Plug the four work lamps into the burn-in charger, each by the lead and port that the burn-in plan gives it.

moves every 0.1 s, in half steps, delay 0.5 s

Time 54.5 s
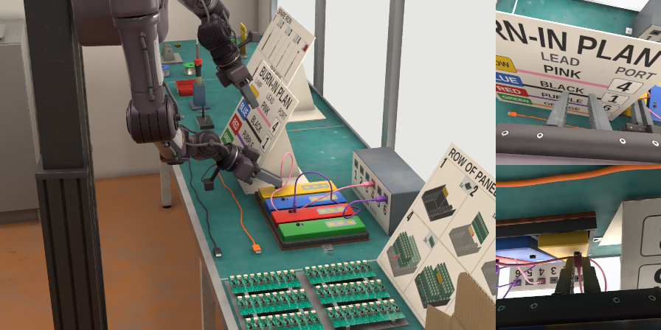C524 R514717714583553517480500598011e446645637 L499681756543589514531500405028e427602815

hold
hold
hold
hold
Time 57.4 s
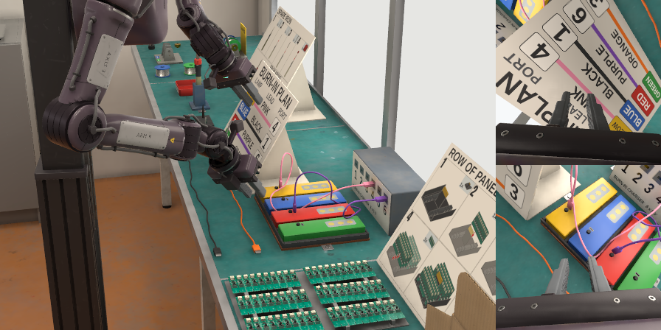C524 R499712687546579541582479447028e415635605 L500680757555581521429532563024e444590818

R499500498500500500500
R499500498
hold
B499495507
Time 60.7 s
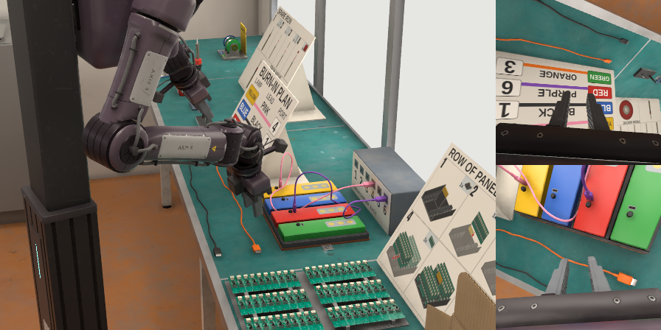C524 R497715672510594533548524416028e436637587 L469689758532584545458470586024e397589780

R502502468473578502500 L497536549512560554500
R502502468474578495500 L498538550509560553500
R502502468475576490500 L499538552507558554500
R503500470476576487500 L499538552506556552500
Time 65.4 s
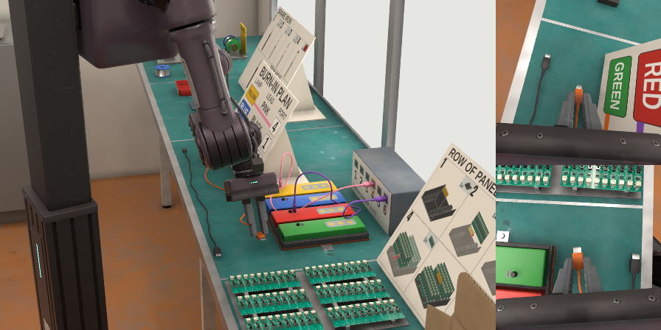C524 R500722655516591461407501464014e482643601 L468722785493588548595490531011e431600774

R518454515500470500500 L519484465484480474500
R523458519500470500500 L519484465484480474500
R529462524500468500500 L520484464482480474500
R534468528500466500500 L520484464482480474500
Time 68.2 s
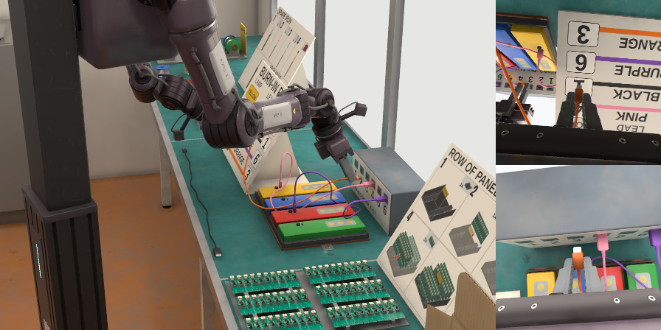C524 R557708700542590509520500402014e485642620 L495693733580557517479500598011e406609773

hold
R500498496
hold
hold
hold
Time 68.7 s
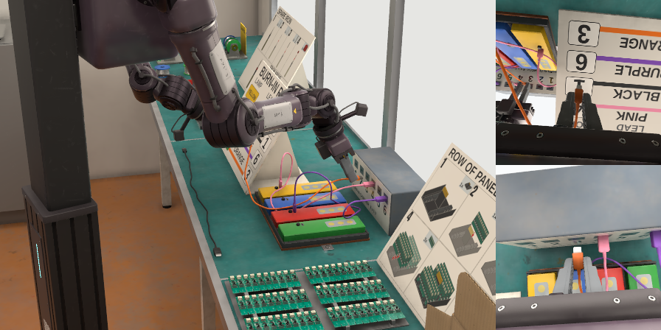C524 R557709700542590509520500402014e486642621 L495693733580557517479500598011e406609773

R508498502
R517498504500498500500
R518498503
R516498499
R514498501
R514498501
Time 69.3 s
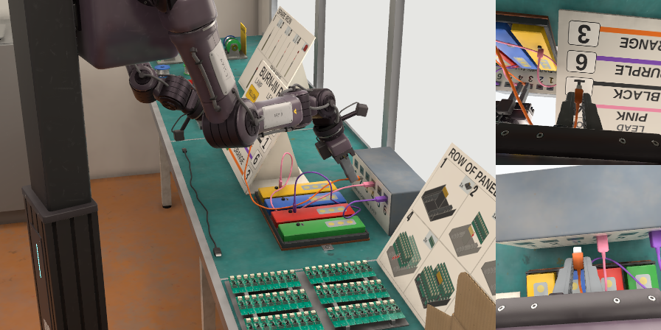C524 R557709700542590509520500402014e486642621 L495693733580557517479500598011e406609773

R520498502
R523498503
R522498501
hold
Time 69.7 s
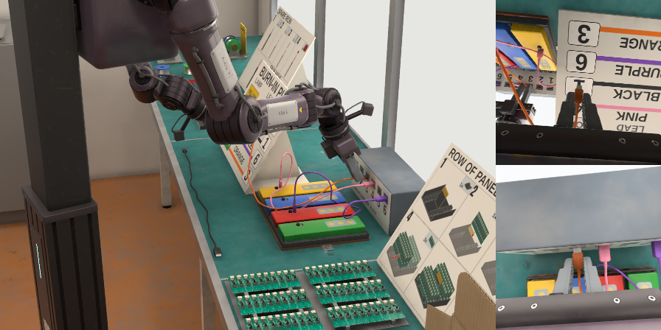C524 R560709701541591509521500402014e487641623 L495693733580557517479500598011e406609773

R508498498
R503498498
R500498496
R498498497
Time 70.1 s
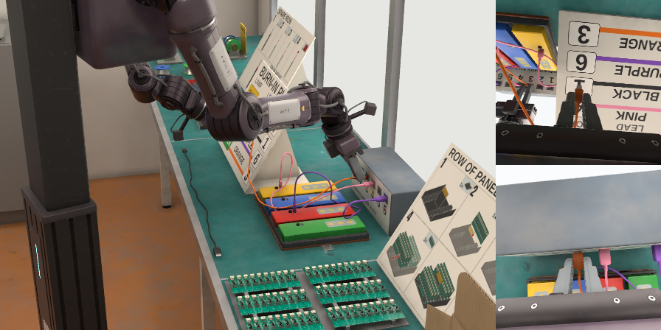C524 R562708701540591509521500402014e488640625 L494693733580557518479500598011e406609773

R497498495
hold
hold
R498498497500500500513
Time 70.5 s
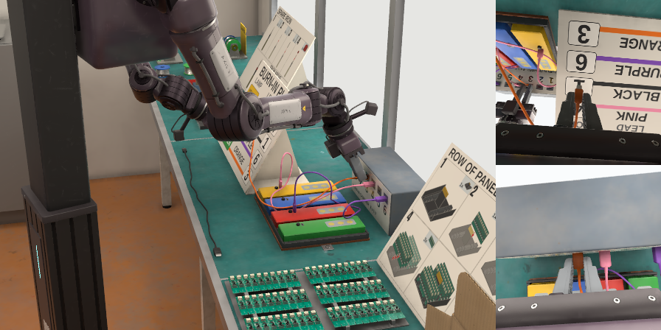C524 R562709701541591509521500402014e488640625 L495693733580557517479500598011e406609773

hold
hold
hold
hold
hold
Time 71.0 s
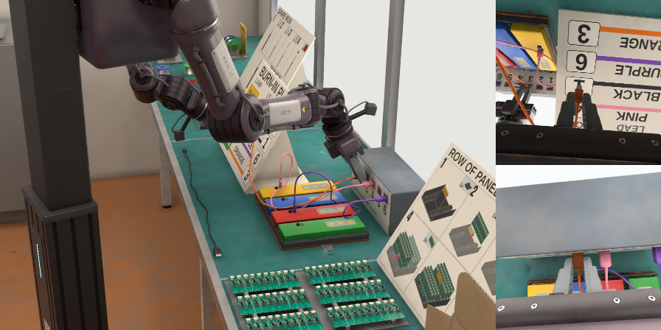C524 R562709701542590510521500402014e488641624 L495693734580557517479500598011e406609773

R496488498
R491466496
R488444488500502500500
R484426477500504500500
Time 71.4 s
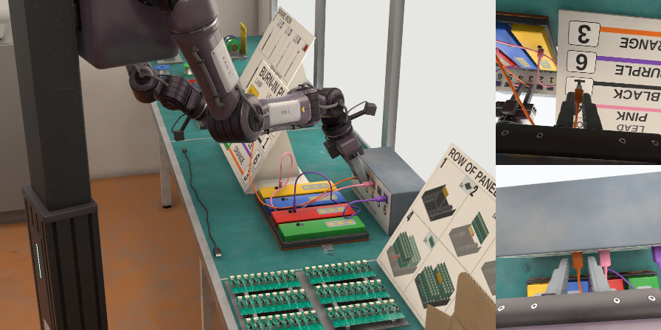C524 R562708701541590509521500402027e488641624 L495693733580557517479500598011e406609773

R482428455500510500500
R484446425500518500500
R488466404500522500500 L505498485
R489478394498524501500 L512496467
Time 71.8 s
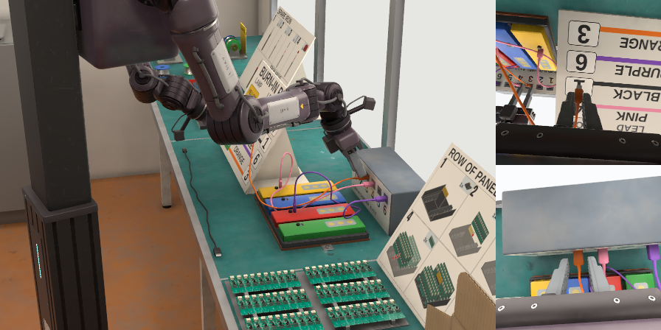C524 R561703701542590509521500402027e487641622 L495693733580557517479500598011e406609773

R490486391498526501500 L520496445
R491488390500526500500 L527494425
R491488390500528500500 L531494413
R491488393498530501500 L532494407e557552451
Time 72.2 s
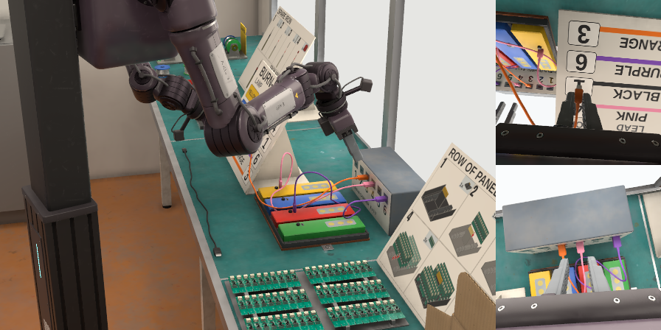C524 R557690689542590506512501401027e487642612 L495693733580557517479500598011e406609773

R490490400498532501500 L534492406501500497500e559550443
R492494411499536498500 L536492405e555548436
R493498427499538498500 L533494405e553544430
R492500441498536501500 L533494405
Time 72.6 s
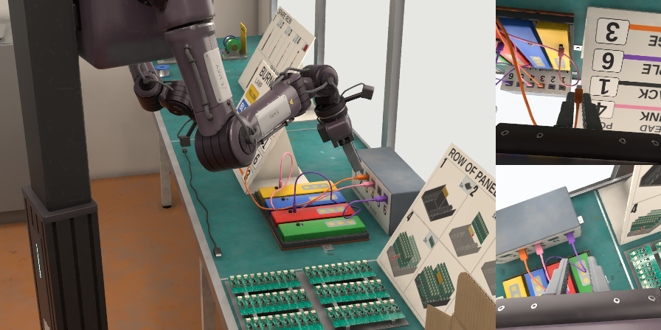C524 R555687669542591499495501400027e484642595 L499692722580557517479500598011e412616769

R493502455498536501500 L534494406
R494502464499536498500 L532492407
R493502466499536498500 L533498409
R492504467497536499500 L534512411
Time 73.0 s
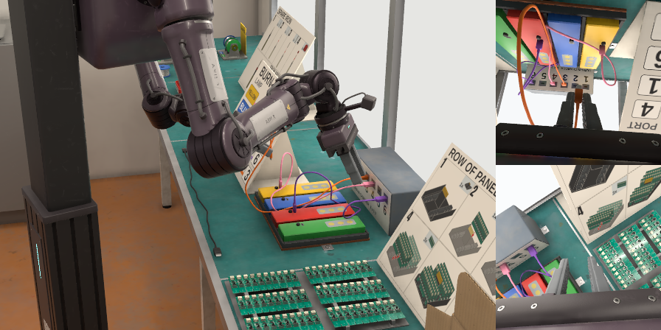C524 R553685645541590487467501405027e481638581 L508691699581556518479500598011e424627756

R491504470497534499500e512494497 L531534432
R493502474500532500500e504496500 L525564464
R492502479500526500500 L515576491
R493500485499518498500 L508568502
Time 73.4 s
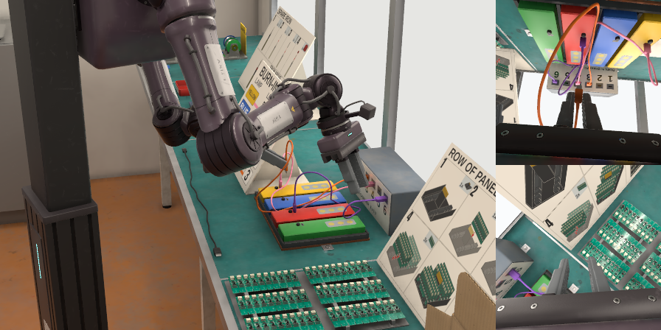C524 R552685635535590476443501418027e485634576 L516690678581556518479500598011e434635738

R495500491500512500500 L503554505
L499542503
L497526502
L497510502
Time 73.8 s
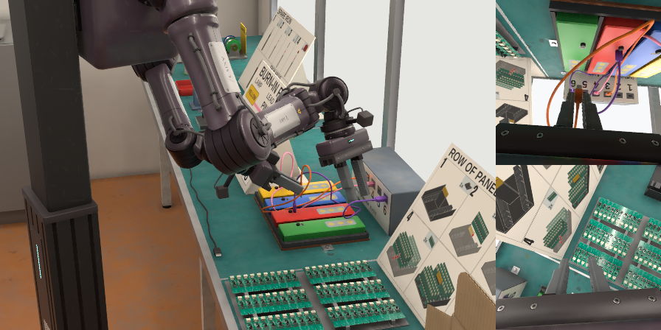C524 R551686628528590467424500435027e489632575 L523701665581556518478499598011e438639721

hold
hold
hold
hold
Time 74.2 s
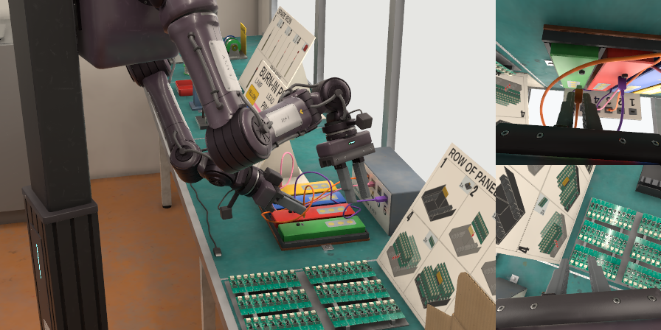C524 R550687627526590465419500441027e489632575 L525712666581556518479499598011e436640716

hold
R495498503 L497498502
hold
L497498502
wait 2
L497508502497500499500
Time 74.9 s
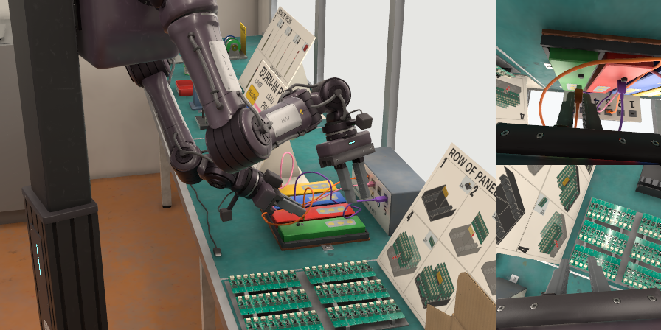C524 R550687627526590465419500441027e489632575 L524713666581556518479500598011e436641715

L497516502
L497516502
L497512499
L497512499
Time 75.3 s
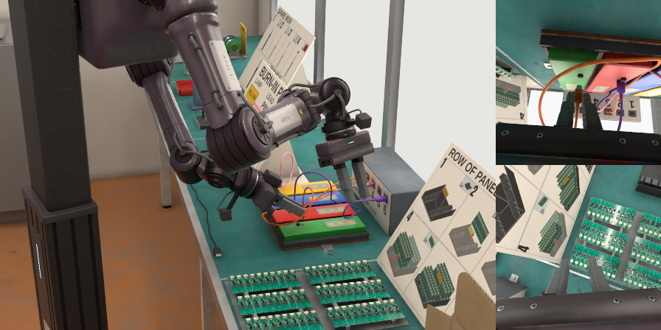C524 R550687627526590465419500441027e489632575 L524713666581556518479500598011e436641716

L498514501
L498516501
L498520501
hold
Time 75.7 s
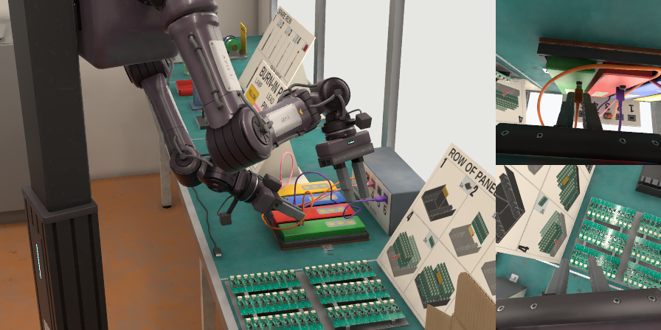C524 R550687627526590465419500441027e489632575 L524716666581556517479501598011e435641715

hold
L497506502
R498498501 L497500502
L497498502
